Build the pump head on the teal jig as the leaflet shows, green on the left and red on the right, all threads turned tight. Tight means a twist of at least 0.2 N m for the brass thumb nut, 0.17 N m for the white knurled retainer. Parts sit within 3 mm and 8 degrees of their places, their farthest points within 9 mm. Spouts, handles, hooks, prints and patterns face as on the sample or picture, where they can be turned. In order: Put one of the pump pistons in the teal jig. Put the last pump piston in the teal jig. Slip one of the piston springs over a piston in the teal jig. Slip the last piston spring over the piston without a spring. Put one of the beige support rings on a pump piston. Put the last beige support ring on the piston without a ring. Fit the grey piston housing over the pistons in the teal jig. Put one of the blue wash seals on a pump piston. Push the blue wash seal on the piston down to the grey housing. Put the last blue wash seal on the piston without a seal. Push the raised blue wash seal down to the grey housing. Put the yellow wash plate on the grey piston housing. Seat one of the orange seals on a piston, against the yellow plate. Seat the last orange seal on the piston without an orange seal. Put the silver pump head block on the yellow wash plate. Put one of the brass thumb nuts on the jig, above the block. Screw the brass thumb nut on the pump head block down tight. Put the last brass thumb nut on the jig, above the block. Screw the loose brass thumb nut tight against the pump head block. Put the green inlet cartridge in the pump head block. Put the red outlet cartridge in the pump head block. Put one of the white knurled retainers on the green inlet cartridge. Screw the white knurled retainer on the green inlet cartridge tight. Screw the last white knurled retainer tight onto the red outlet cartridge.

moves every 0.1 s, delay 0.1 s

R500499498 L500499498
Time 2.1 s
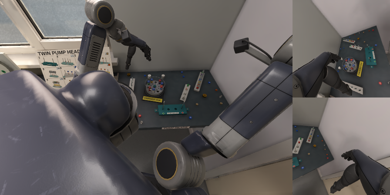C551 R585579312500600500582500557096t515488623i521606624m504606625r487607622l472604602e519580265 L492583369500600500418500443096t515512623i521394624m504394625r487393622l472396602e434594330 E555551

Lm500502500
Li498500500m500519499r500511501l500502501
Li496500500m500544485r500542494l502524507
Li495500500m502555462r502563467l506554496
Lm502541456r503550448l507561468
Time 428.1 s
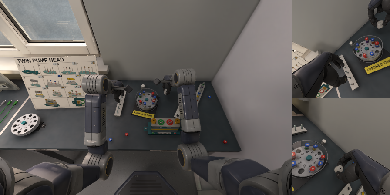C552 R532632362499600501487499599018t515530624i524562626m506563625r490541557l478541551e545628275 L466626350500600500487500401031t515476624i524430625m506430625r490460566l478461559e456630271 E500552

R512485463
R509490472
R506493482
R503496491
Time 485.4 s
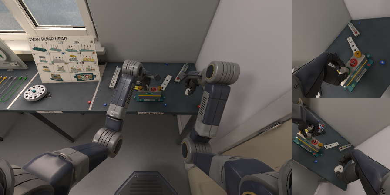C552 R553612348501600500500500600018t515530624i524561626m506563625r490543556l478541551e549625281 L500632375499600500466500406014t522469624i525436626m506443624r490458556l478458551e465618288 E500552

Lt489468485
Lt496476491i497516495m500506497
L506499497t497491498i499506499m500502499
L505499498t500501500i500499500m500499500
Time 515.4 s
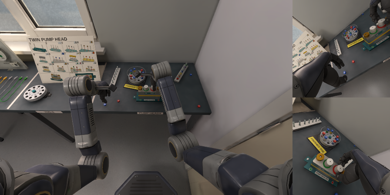C552 R512633375501600500489500599027t514526625i524568626m507567626r490541559l478540554e536620285 L448626349500600500500500400029t515475624i524431625m506431626r490460566l478461560e452630270 E500552

R500499499500445501500i500499500r500500502l500499504
R501499499500449501500t501506500i500495500m500495500r500500506l500500504
R501499499500468501500i500494500m500494500
R500500499500492501500t500506500i500494500m500494500
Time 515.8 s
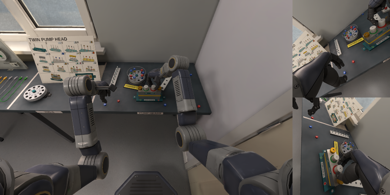C552 R512632375500600500422500563020t515529625i524565626m507564626r491540565l479539559e543616293 L448626349500600500500500400029t515475624i524431625m506431626r490460566l478461560e452630270 E500552

R500500498500521500500t500502499i499498499m500499499
R500500498500544500500t500507498i499497499m500498499r500500499l500500499
R500500498500553500500t501511496i499495498m499495497r500500497l500500497
R500500499500555500500t502513496i499493498m499493497l501500497
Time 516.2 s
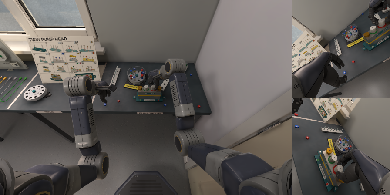C552 R512632374500600500464500593019t514530624i524564626m507564626r491540565l479539559e540620287 L448626349500600500500500400029t515475624i524431625m506431626r490460566l478461560e452630270 E500552

R500500500500555500500t503512497r499500497
R500499499500555499500r499500497l501501497
R500499499500555499500
R500499500500551499500t502509498i499495499m500496499l500500499
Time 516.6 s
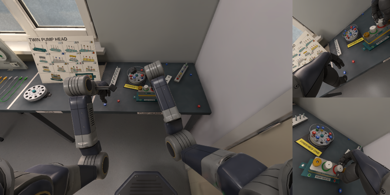C552 R512633375500600500543500590018t514530624i524563625m506563625r490540561l479540555e530617287 L448626349500600500500500400029t515475624i524431625m506431626r490460566l478461560e452630270 E500552

R501499499500532499500t501503499i500499499m500499499r500500501l500499501
R501499499500508500500t500499500i500501500m500501500
R501499499500479500500t500498500i500503500m500502500
R501499499500456500500t500498500i500503500m500503500r500500501l501500501
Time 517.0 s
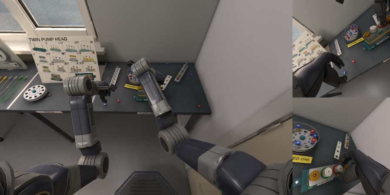C552 R512632374500600500556500583021t514528625i524564625m506564625r490540562l479539556e528615288 L448626349500600500500500400029t515475624i524431625m506431626r490460566l478461560e452630270 E500552

R501499499500447500500m500502500
R501499499500446500500
R501500499500445500500t501500500r500500502l500500502
R500500499500445501500m500501500
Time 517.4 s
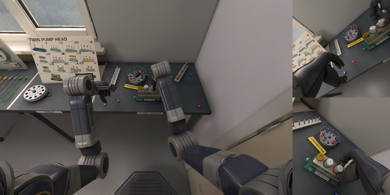C552 R512633374501600499479501598024t514527624i524567625m506566625r490540563l479539557e538620286 L448626349500600500500500400029t515475624i524431625m506431626r490460566l478461560e452630270 E500552

R500499499500445501500r500500502
R501498500500449501500t500505500i499496500m500496500r500500502l500500502e511484523
R501498500500468501500i499495500
R500499499500492501500t500505500i500495500m500495500
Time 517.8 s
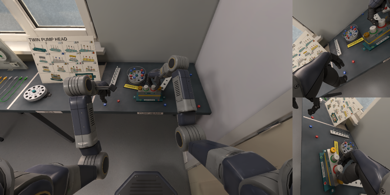C552 R512632375500600500422500563020t515529625i524564626m506564625r490540566l479539560e543616293 L448626349500600500500500400029t515475624i524431625m506431626r490460566l478461560e452630270 E500552

R500500498500521500500t500502500i500499500m501500500
R500500498500544500500t500506498i500498499m500498499r500500499l500500499
R500500498500553500500t502510497i499496498m500496498r500500497l501500497
R500499499500555500500t503512496i499494498m499494497
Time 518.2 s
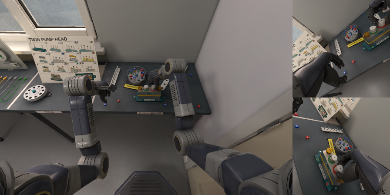C552 R512633374500600499464501593018t514531624i524564625m506564625r490540565l479539559e539620287 L448626349500600500500500400029t515475624i524431625m506431626r490460566l478461560e452630270 E500552

R500499500500555500500r500500497l501501497
R500499500501555500500m500494498r500500497l501501497
R500499500501555499500
R500498500500552499500m500496499r500500497l500500498
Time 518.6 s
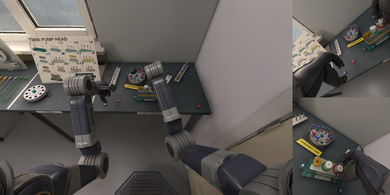C552 R512633375500600500543500590018t514530624i524563625m506562625r490540561l479540555e530617287 L448626349500600500500500400029t515475624i524431625m506431626r490460566l478461560e452630270 E500552

R500498500500533499500
Rt503512497r500501497l500500498
R501498499500502500500
hold
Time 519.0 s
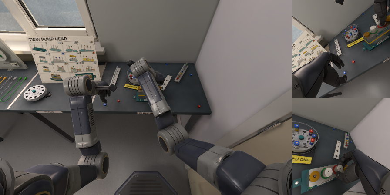C552 R512633374500600500567500574018t514530624i524563625m506562625r490541558l479540553e526613289 L448626349500600500500500400029t515475624i524431625m506431626r490460566l478461560e452630270 E500552

Rt502509498i499496499m500497499l500501499
Rt500503500i500499500m500499500l500501500
R501498500500496500500t500499500i500501500m500501500r500500501l500500501
R501499500500477500500t500498500i500502500m500502500
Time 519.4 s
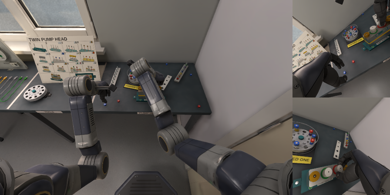C552 R512632375500600500566500575020t514529625i524564625m506563625r490541558l478541553e526613289 L448626349500600500500500400029t515475624i524431625m506431626r490460566l478461560e452630270 E500552

R501500499500456500500i500502500m500502500
R501500498500447500500
R501499498500445500500m500501500
R501499499500445501500m500501500r500499502l500500501
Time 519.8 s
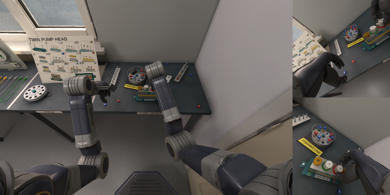C552 R512632375501600500499500600023t514528624i524566625m506565625r490541559l478540553e535620285 L448626349500600500500500400029t515475624i524431625m506431626r490460566l478461560e452630270 E500552

R501500499500445501500m500501500r500500503l500500502
R500500499500445501500t500499500i500501500m500501500r500500504
R500499499500449501500t501505500i499496500m500496500r500500506l501499505
R500499499500468501500i499495500m500495500
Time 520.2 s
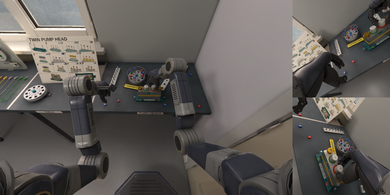C552 R512632375501600500434500575024t514527624i524566625m506566625r490540562l478540555e541619289 L448626349500600500500500400029t515475624i524431625m506431626r490460566l478461560e452630270 E500552

R500499499500492501500t501505500i500495500m500495500
R500500498500521500500t500503499i500498499m500499499
R500500498500544500500t500507498i499497499m500498499r500500499
R500500498500553500500t501512497i499495498m500496498r500500497l500500498
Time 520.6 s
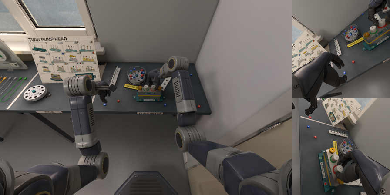C552 R512632374500600500446500584019t514530625i524564626m506563626r490540566l479539559e541619288 L448626349500600500500500400029t515475624i524431625m506431626r490460566l478461560e452630270 E500552

R500500499500555500500t503513496i499494498m500494497
R500499500500555500500t503512497i499493498r500500497l501500497
R500499500500555500500t503511497r500500497
R500499500500555499500m500495498l501501498
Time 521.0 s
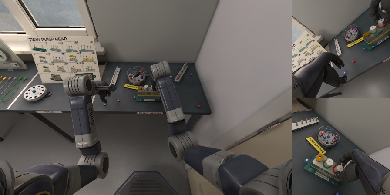C552 R512633375499600499514501599017t514530624i524563625m506563625r491540563l479539557e536620285 L448626349500600500500500400029t515475624i524431625m506431626r490460566l478461560e452630270 E500552

R500499500500552499500t502509498i499495499m500496499l500500498
R501499499501532499500t501503500i500499500m500499500r500500501l500500501
R501499499500508499500t500499500i500501500m500501500
R501499499499479500500t501499500i500503500m500502500
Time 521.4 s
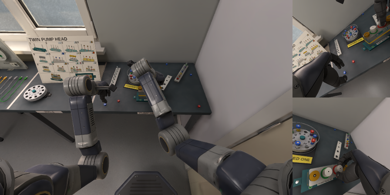C552 R512632374500600500565500576020t514529625i524563626m506563625r491540562l479539556e527613289 L448626349500600500500500400029t515475624i524431625m506431626r490460566l478461560e452630270 E500552

R501499499499457500500t501498500i500503500m500503500
R501499499500447500500
R501499499501445500500m500501500
R501500499501445501500r500500501l500500501
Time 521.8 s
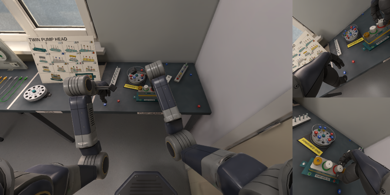C552 R512632375501600500499501600024t515527625i524566626m506566625r491540563l479539556e536620285 L448626349500600500500500400029t515475624i524431625m506431626r490460566l478461560e452630270 E500552

R500500499500445501500r500500502l500500502
R500499500500445500500i499500500m500501500e513489519
R501498500500449501500t500506500i499495500m500496500r499500503l500500502
R501499499500468501500t500507500i500494500m500495500
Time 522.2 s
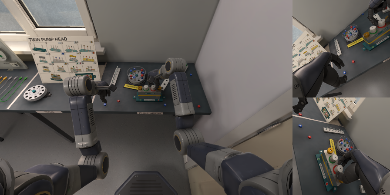C552 R512633375501600500434501575024t515527625i524566626m506566625r491540564l479539558e541619289 L448626349500600500500500400029t515475624i524431625m506431626r490460566l478461560e452630270 E500552

R501499499500493501500t500502500i500494500m500495500
R500499498500522500500t500504499i500497499m500499500
R500500498500544500500t501509498i499496499m500498499r500500499
R500500498500553500500t502513496i499494498m500496498r500500497l500500497
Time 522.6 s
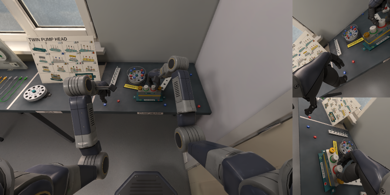C552 R512632374500600500446500584019t514530625i524564626m506563626r490540566l479539559e541619288 L448626349500600500500500400029t515475624i524431625m506431626r490460566l478461560e452630270 E500552

R500500499500554500500t503514496i498493498m500494497l501500497
R500500500500554500500i498492497r500500497
R500499500500555500500r500500497l501501498
R500499500500556499500l500500498
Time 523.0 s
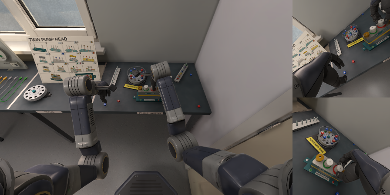C552 R512633375499600499524501597017t514530625i524563626m506563625r490540562l479540556e533619286 L448626349500600500500500400029t515475624i524431625m506431626r490460566l478461560e452630270 E500552

R500499500500552499500t503514496i499493498r500500497l500500498
R500498499500532499500r500500497l500500498
R501498499500512499500
Rr500501497l500501498
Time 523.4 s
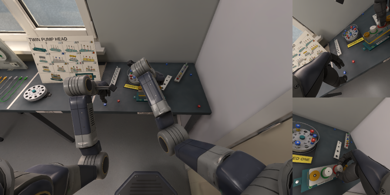C552 R512633374500600500567500574017t514530625i524563626m506563625r490540559l479540554e526613289 L448626349500600500500500400029t515475624i524431625m506431626r490460566l478461560e452630270 E500552

hold
Rt502511498i499495499m500496499r500501499
Rt501504499i500498499m500499499r500500501
R501499500500495500500t500499500i500501500m500501500l500499501
R501499500500476500500t500498500i500502500m500502500r500499501
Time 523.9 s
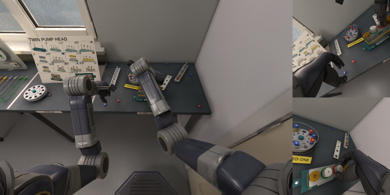C552 R512632374500600500567500574019t514529625i525564626m506563625r490540558l478541552e526613289 L448626349500600500500500400029t515475624i524431625m506431626r490460566l478461560e452630270 E500552

R501499499500457501500t500497500i500504500m500504500
R501500498500448501500
R501500499500445500500m500501500
R501500499500445500500r500500502l501500502
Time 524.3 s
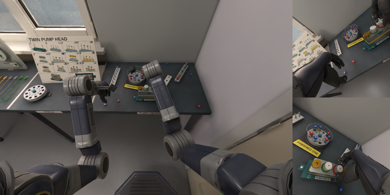C552 R512632375500600499520501598025t514526625i525567626m506566625r490540559l478540553e533619285 L448626349500600500500500400029t515475624i524431625m506431626r490460566l478461560e452630270 E500552

R500500499500445501500t500500499i499500500r500500503l500500503
R500499499500445501500t501501499i499499500l500500503
R500499499500449501500t501507500i499495500m500496501r500501506l500499505
R500499499500468501500t501505500i500495500m500496500
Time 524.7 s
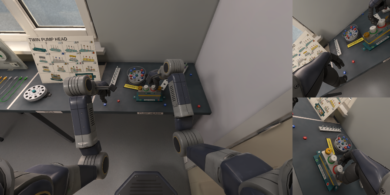C552 R512632375501600500434501575025t515527624i524567626m506566625r490540562l478540556e543617292 L448626349500600500500500400029t515475624i524431625m506431626r490460566l478461560e452630270 E500552

R500499499500492501500t500505500i500494500m500495500
R500500498500521500500t500502499i500498499m500499499
R500500498500544500500t500507498i499497499m500497499r500500499l501501499
R500500498500553500500t501511497i499495498m500496498r500500497l501501498
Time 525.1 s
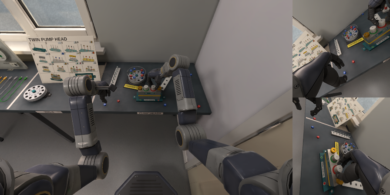C552 R512632374501600500438501578020t514529625i524564626m506563626r490540566l478539560e541619288 L448626349500600500500500400029t515475624i524431625m506431626r490460566l478461560e452630270 E500552

R500499499500555500500t502513496i499493498m500494497l501500497e479505486
R500499499500555500500r500500497l501500497
R500499499500555500500t503512497r500500497
R500499500500555499500r500500497l500500498
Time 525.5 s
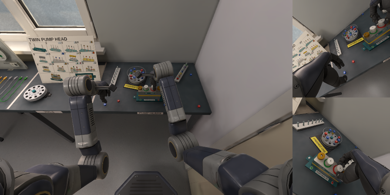C552 R512633374500600499504501600018t514530624i524563625m506563625r490540563l479539557e534620285 L448626349500600500500500400029t515475624i524431625m506431626r490460566l478461560e452630270 E500552

R500499500500552499500t502509498i499495499m500495499
R500498499501532499500t501504499i500499500m500499500r500500501l501500500
R501498499501508499500t500500499i500501500m500501500l500500501
R501499499500479500500t500498500i500503500m500502500
